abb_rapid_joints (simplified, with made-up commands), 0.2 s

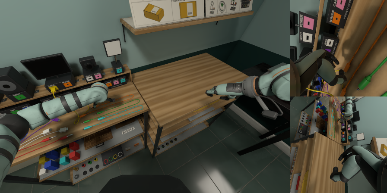R joints 21 93 -8 128 106 -56 -16, 437 -294 1027, 40 -16 -90, 37 93 0, 14, tips 14 20 91, 14 58 92, 6 36 62. L joints 57 52 -60 96 71 -123 113, 532 310 849, -20 39 -90, -89 -45 1, 12, tips 14 -22 90, 14 -56 92, 5 -37 62. Torso joints 242. Base. Head 0 41. Camera 142 -1 1365, 66 0 -75, 0 -100 0
T_ROB_R: MoveAbsJ [21.2,93.3,-7.5,127.9,106.1,-56.4,-16.5], v10, fine, tool0;
T_ROB_R: g_MoveTo 14.2;
T_ROB_R: Set_thumb [14.0,20.4,90.6];
T_ROB_R: Set_index [14.0,58.3,91.6];
T_ROB_R: Set_middle [5.5,36.1,62.5];
T_ROB_L: MoveAbsJ [57.1,51.6,-59.6,96.2,70.5,-123.5,112.8], v10, fine, tool0;
T_ROB_L: g_MoveTo 11.6;
T_ROB_L: Set_thumb [14.3,-22.2,90.5];
T_ROB_L: Set_index [14.4,-56.2,92.0];
T_ROB_L: Set_middle [5.4,-36.5,62.2];
Set_torso [242.3];
Set_base [0.0,0.0,0.0];
Set_head [0.0,41.3];

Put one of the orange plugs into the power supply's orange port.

T_ROB_R: g_MoveTo 14.7;
T_ROB_R: Set_thumb [13.8,20.3,90.7];
T_ROB_R: Set_index [13.7,58.4,91.7];
T_ROB_R: Set_middle [5.5,36.2,62.6];
T_ROB_L: MoveAbsJ [56.0,49.7,-60.8,93.6,67.4,-121.0,112.5], v150, fine, tool0;
T_ROB_L: Set_thumb [14.3,-22.0,90.5];
T_ROB_L: Set_index [14.4,-56.4,92.0];
T_ROB_L: Set_middle [5.4,-37.1,62.1];
Set_base [0.0,0.1,0.0];
